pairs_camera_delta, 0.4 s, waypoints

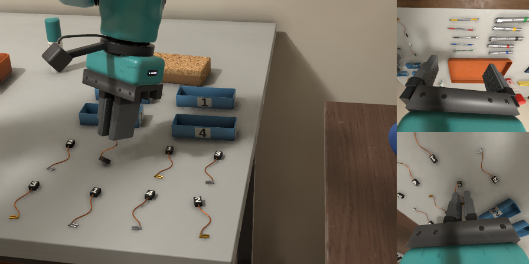R -109 -6 810, -16 95 27, -78 -29 55, 10. L -473 -155 676, 2 87 49, -94 -15 30, 94. Camera 432, -2 -87 -49

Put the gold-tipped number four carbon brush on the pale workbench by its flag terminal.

R: position x=+12 y=+11 z=+25 rotation rx=-1.5 ry=-0.9 rz=+1.5 grip=-2
